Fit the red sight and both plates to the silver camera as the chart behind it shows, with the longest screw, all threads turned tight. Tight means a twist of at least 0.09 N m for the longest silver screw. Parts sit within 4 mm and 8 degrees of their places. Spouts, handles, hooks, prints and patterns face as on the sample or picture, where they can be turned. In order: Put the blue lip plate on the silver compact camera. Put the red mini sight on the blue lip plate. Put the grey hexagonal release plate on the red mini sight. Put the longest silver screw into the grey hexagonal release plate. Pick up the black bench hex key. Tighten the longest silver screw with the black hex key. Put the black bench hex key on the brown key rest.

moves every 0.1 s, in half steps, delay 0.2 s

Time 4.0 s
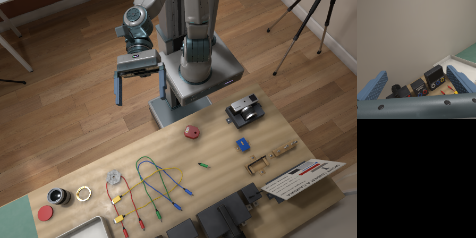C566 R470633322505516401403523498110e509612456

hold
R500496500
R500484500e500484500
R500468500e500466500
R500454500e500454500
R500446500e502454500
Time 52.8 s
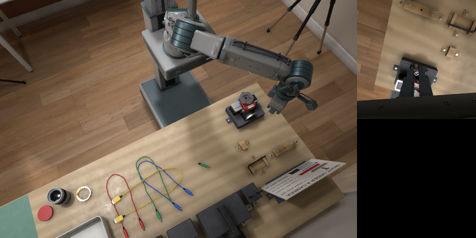C566 R580704350500600499440499420008e501642387

R450516558502482500500e437500510
R469516535502490500500e459510496
R485510519e478512491
R495506507
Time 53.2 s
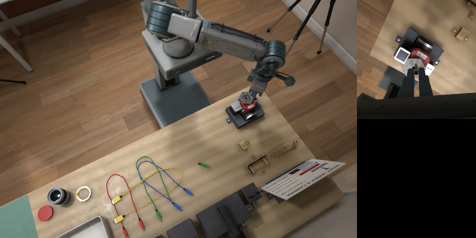C566 R566705367500600499457499410008e483635393

hold
R500500500
hold
R500502500
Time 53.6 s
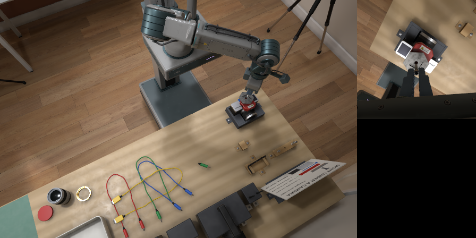C566 R564707369500600500458500409008e480637392

R500506500498500502500
R498514502
R499520504496498503500
R498526502
R500526502
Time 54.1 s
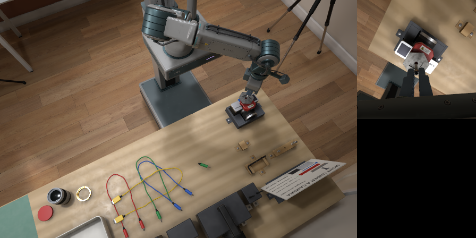C566 R564709370499600499458499409008e481637392

R500526502
R498526500
R500524500
R502520500
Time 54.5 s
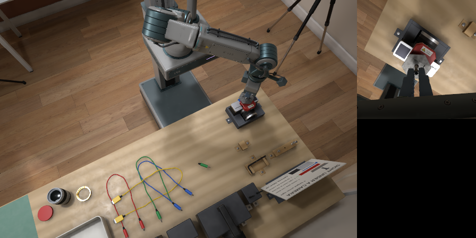C566 R564714370498600498459498409008e481638391

R500516500
R498512500
R500510500
R500506500
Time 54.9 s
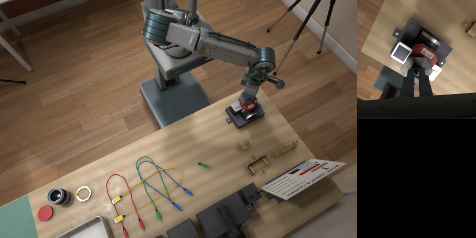C566 R564718370498600498459498409008e482639390

R502504500
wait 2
R502504500500516500500
R502504500500536502500
R502504500502566502500
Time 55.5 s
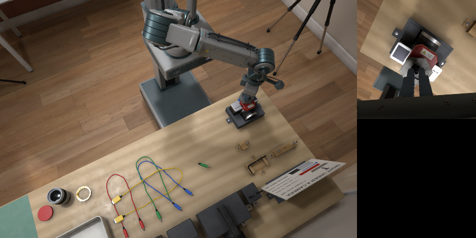C566 R564719370498600498459497409008e482639390

R502504500502592500500e518472526
R500502500502608500500
R500502500502614502500
R500502498502618502500
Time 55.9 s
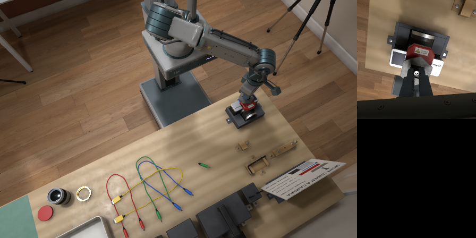C566 R564719370498600499425498434008e485635393

R500502498500618502500
R500502498500616502500e529472532
R500502498502616502500
R500502498502616502500
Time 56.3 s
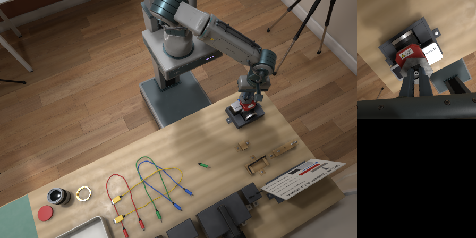C566 R564719370498600501400498509008e490628401

R500502500502616502500
R500504500502616502500
R500504500502616502500
R500504500502616502500e522486525
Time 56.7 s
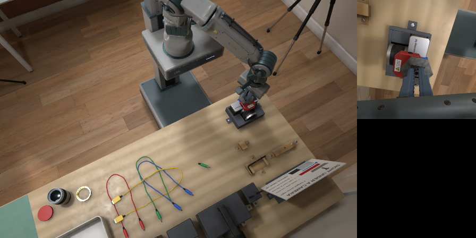C566 R564719370500600502439498579008e496622408

R500504500502616502500
R500504500502616502500
R500504500502614502500
R500504500502614500500
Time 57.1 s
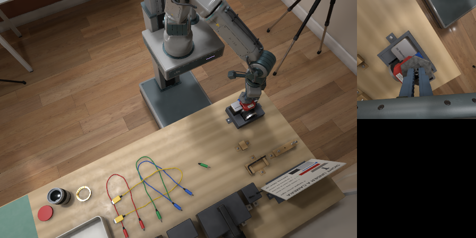C566 R564719370502600502517498599008e501619414

R500504500502616500500
R500504500504616499500
R500504500504616499500e514496514
R500506500502616500500
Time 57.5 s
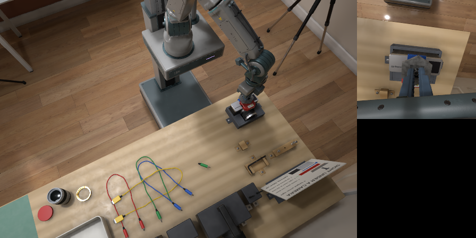C566 R564718370503600500584498555008e506616420

R500506500502614502500
R500506500502612502500
R502506500502604500500
R502506500500580500500
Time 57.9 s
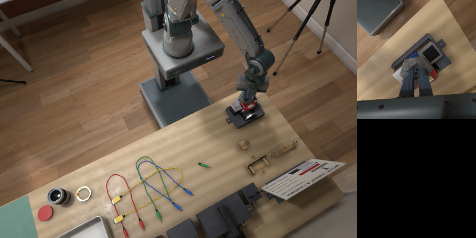C566 R564718370502600498597497476008e509615424

R502506500500552500500
R502506500500526500500
hold
hold
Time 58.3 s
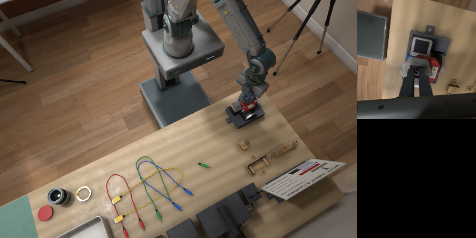C566 R564718370501600497567497426008e512615426

R502506500500500500516
hold
hold
hold
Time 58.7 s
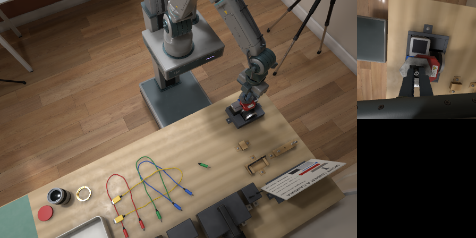C566 R564718370501600497564497423022e512615426

R500504502
R500498500
R501490496500502498500
R501476482495512495500
R503466465488526490500
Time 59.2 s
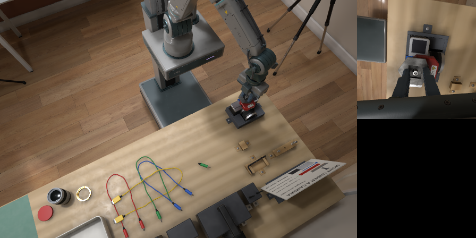C566 R564718370501600497564497423024e512615426

R503470441483540484500
R502482423481552479500
R502494411480556475500
R502500409480558473500e499508480
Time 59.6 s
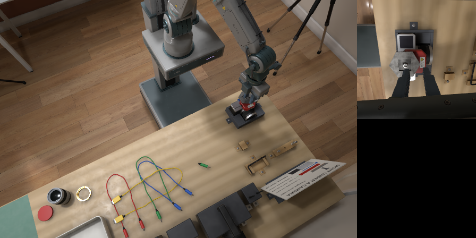C566 R565713363506599489549488414024e511614428

R502508409481556469500
R500512409483556466500
R500516411486554464500
R502518411486552462500
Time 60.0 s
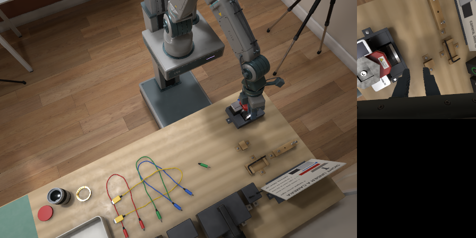C566 R565712344517594471507469405024e511615425

R500522411487552457500
R501524413489550455500
R499528415491548453500
R499534417490546451500
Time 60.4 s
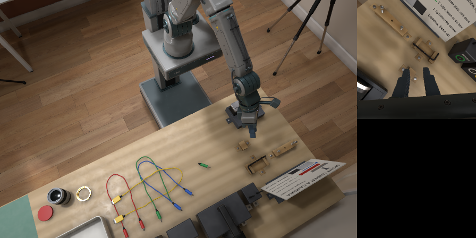C566 R565716326527584454463465414024e513619418

R498540423492544449500
R500546431494540448500
R499550443495534454500
R500552458496526464500
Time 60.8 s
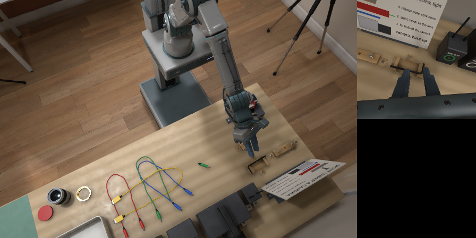C566 R565723309536570438428479434024e511627405

R500542476498516476500
R500528488
R499512496499502496500
hold
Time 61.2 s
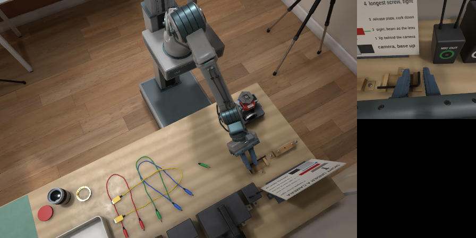C566 R565733300540559429413499450024e503638391

hold
hold
R500510498500500500490
R501520496
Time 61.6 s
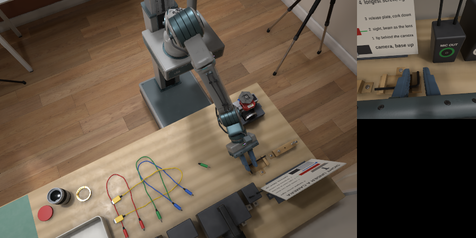C566 R565735299540558429413500451024e502639389

R501530494
R501530494498500500500
R499522496
R498512498
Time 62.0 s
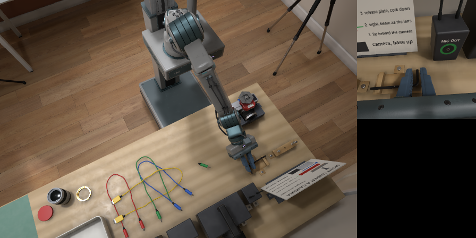C566 R565739299540558429413500451014e502642387

R500506500
hold
hold
R500506500502500500486
hold
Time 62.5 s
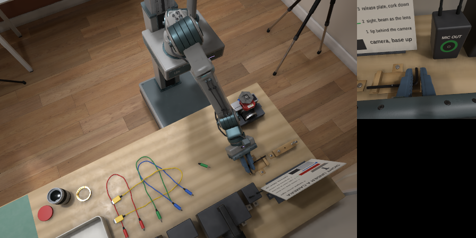C566 R565741298540557428413500451014e501644385

hold
hold
hold
hold
R500504500
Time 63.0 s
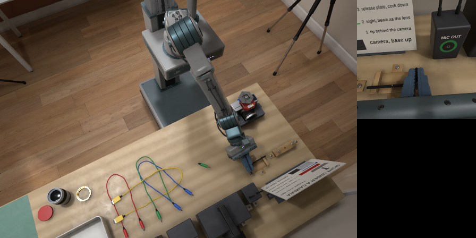C566 R565741298541556428413500451005e501644385

R500496500
R501478504503496506500
R502448510504492512500
R503428522510484523500
R504422536516476536500
R506426552519470546500
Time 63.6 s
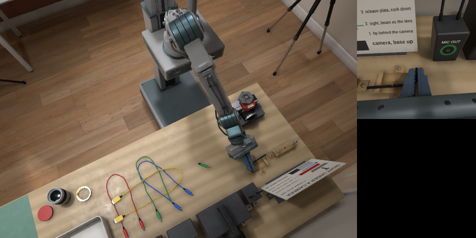C566 R565736299540559430414498449005e502640389

R506432566520466552500
R501440575523464555500e563460579
R498450581523464557500e542472562
R497460587523464557500e532480552
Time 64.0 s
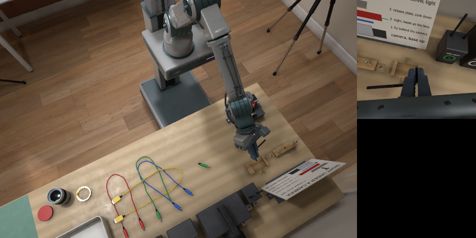C566 R566721309533578446429482432005e516627407

R498470593523464557500
R499476595523464557500
R497480598523464557500
R497484598523464557500
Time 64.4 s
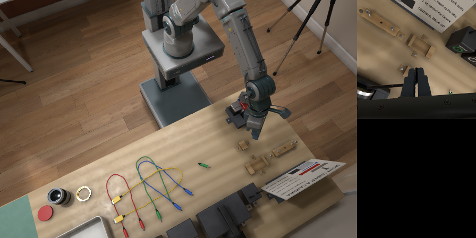C566 R566711327510593465459472413005e523622418

R497490600523464557500
R497498598525462557500
R497502598525462557500
R498510591522466551500
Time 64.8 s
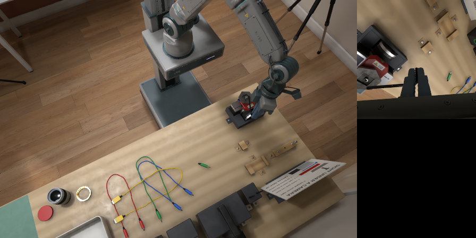C566 R565707346479596479492477403005e529621425

R501518583517472544500
R500524565513480530500
R500522540507490517500
R499514520503496508500
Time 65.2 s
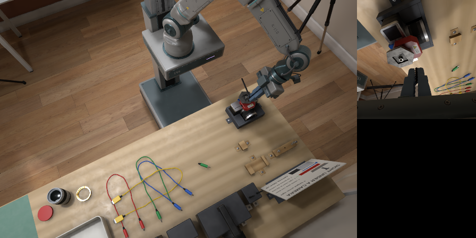C566 R565709365451586485521495402005e536622429

hold
R500502502
hold
hold
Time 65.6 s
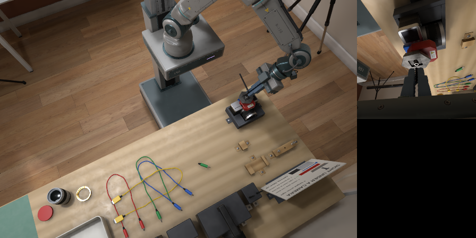C566 R565712371444582485526500403005e539623430

hold
R500504500500504500500
R502508500500506502500
R502510500
R502510500500504502500
R500508498500508500500
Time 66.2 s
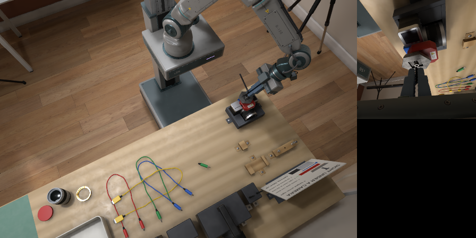C566 R565713371444582486524500403005e540624429

R500506498500514500500
R500504500502514500500
R500502500500510500500
R500502500500500500500
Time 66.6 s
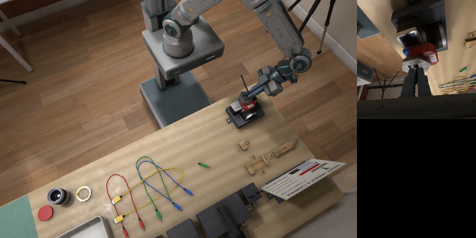C566 R566714370443581490518500402005e541626428

R500502500500494500500
hold
hold
R500502500500498500518
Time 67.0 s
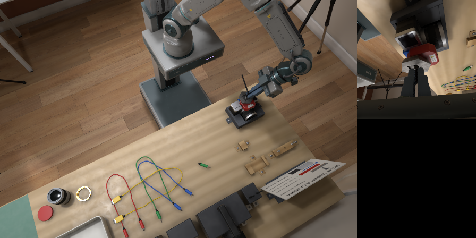C566 R566714370442581491516500401005e542626427

hold
hold
hold
R500498500
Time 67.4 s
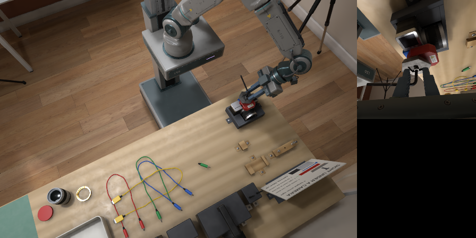C566 R566715370442581490517500402023e542626428

R504494501
R512488502
R519476503502498500500
R521464503506492499500
R514460502518474499500
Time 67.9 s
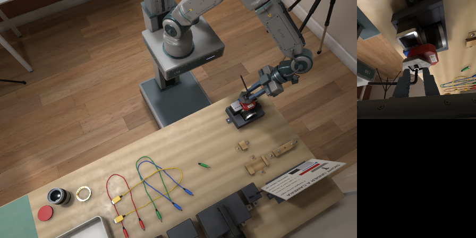C566 R567713371442581490517500402023e542626428

R508464501532454497500
R502476500544430497500
R498486500554414496500
R496494501556406495500e459486484
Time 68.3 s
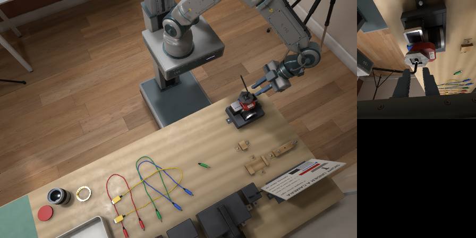C566 R570706371445583491534512407023e540625428

R496496499556404495500
R494496499554402496500
R496496499552400494500
R496496499547398493500
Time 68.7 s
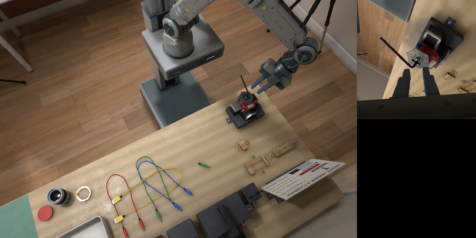C566 R569704371454589492584540465023e530621425

R494498499545396493500
R494498499542396494500
R494498499540396494500
R494498499537394492500
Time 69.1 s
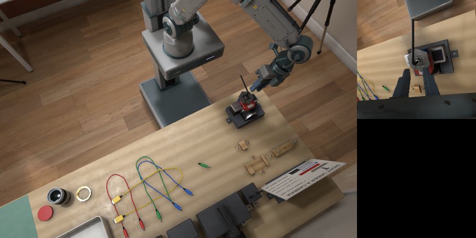C566 R568704371463593493587537533023e525619425

R494498499535394491500
R494500499531392491500
R494500499529392491500
R494498499525390490500
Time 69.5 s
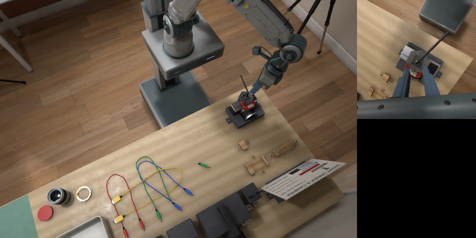C566 R567704371473596495539516591023e518617424

R494500499523390490500
R494500499521390489500
R494502499519390489500
R494500499514390488500
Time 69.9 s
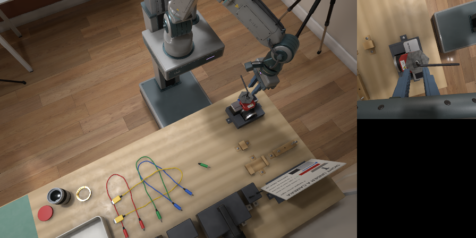C566 R566704370482598496464497593023e512616424

R494502499512390488500e464498491
R496504499508392489500
R496504499506398489500
R498504500504422489500
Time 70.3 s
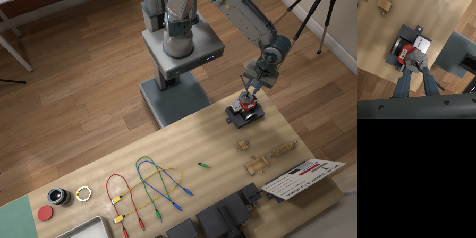C566 R565704370492600498409493540023e505615423

R500502500503448493500
R500502498501474496500
hold
hold
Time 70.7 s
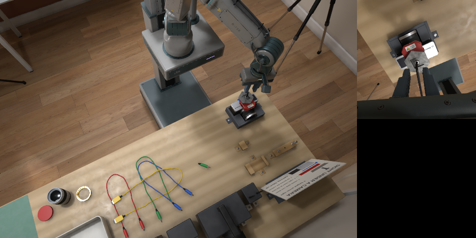C566 R564705370499600500401499485023e500616421

hold
R500510502496500501500
R498520502492500499500
R497532505490500498500
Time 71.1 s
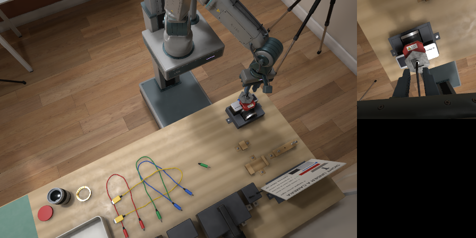C566 R564705370500600500402500481023e500616421

R494538503488500498500
R496532503
R500518502
R500508500
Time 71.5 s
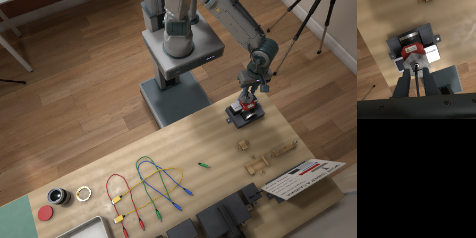C566 R564711371501600494402500480023e500615423

hold
hold
hold
R500500500500500500478
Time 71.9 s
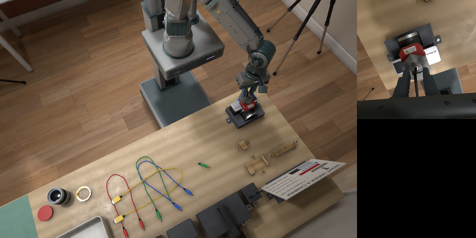C566 R563714371501600492402499480023e501615422

hold
hold
hold
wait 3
R500500500502500500500
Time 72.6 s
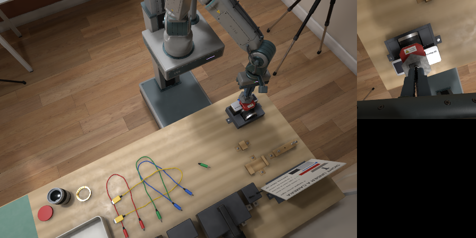C566 R564714371501600492402500480004e501615422

R500500498506504501500
R500500498510510502500
R500500498512530502500
R500502498508558501500
R498502498504586499500
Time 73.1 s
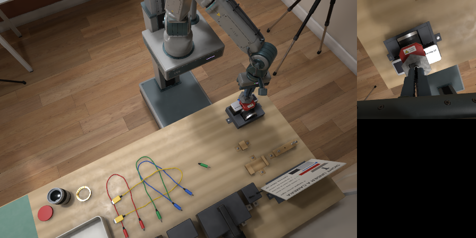C566 R564714371500600497401500485004e501616420

R498502500502604500500
R498502498502614502500
R498502498502618502500
R498502498502618502500
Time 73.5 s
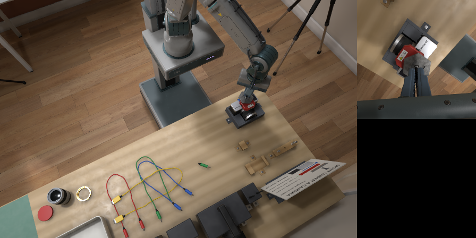C566 R564714371501600500411501546004e503616421

R498502498502618502500
R496502499502618502500
R496502499502618502500
R496502499500618502500
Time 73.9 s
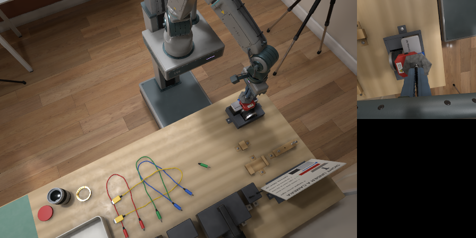C566 R564714370501600500475500597004e507615424

R496504501503618504500
R496504501503618504500
R496504501502618502500
R496504501502618502500
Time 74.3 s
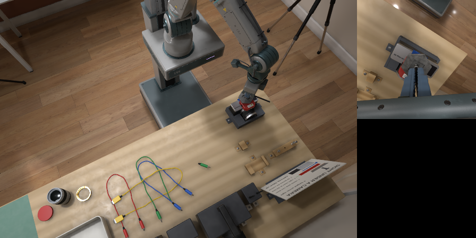C566 R564714370501600500555500583004e510614427

R496504501502618502500e507500505
R496504501502618502500
R496504501502618502500
R496504501502616502500
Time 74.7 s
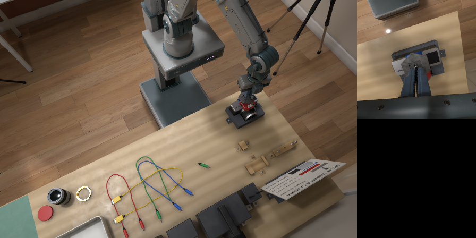C566 R564714370501600500599499515004e513614429

R496504501502612502500
R496504503500596502500
R498504502500570502500
R498504500500542502500
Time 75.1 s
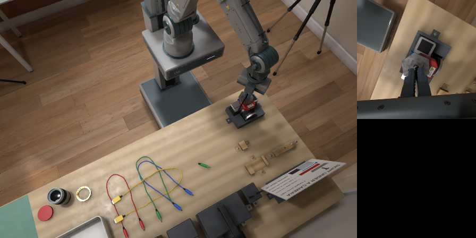C566 R564714370501600500579500439004e515614430

R498504500
R498504500500504500500
hold
hold
